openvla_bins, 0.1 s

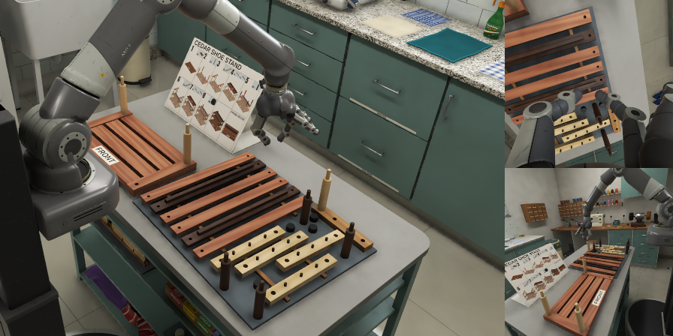R 66 -93 1646, 0 71 70, 94 -23 24, 22, tips 0 -24 176, 30 124 157, 0 22 178, -30 124 157. Base. Camera 1131, 8 -80 -59

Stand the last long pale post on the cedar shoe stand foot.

145 134 123 127 128 127 39 128 128 128 128 128 128 128 128 128 128 128 128 128 128 128
